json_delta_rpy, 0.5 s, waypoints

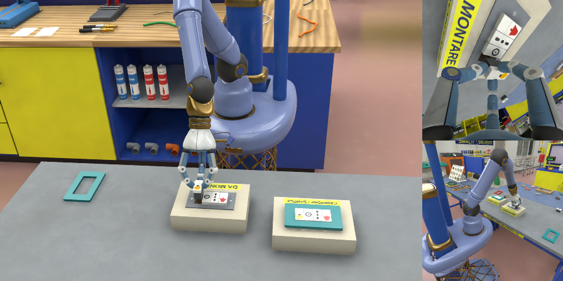R 552 19 99, 47 6 -88, 87 11 48, 20, tips 0 -17 145, 17 9 145, -16 9 146. Base. Camera 1475 352 847, -81 -25 -53, -27 96 -6

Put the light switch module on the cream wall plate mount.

{"arm": {"position": {"x": -0.3, "y": 0.0, "z": -10.1}, "rotation": {"roll": -0.5, "pitch": -0.3, "yaw": -0.8}, "grip": 0.04, "thumb": {"thumb_x": 0.0, "thumb_y": 10.0, "thumb_z": -4.7}, "index": {"index_x": -14.0, "index_y": -7.6, "index_z": -7.0}, "middle": {"middle_x": 14.8, "middle_y": -7.3, "middle_z": -7.2}}, "base": {"forward": 0.1, "left": 0.0, "turn_left": 0.0}}
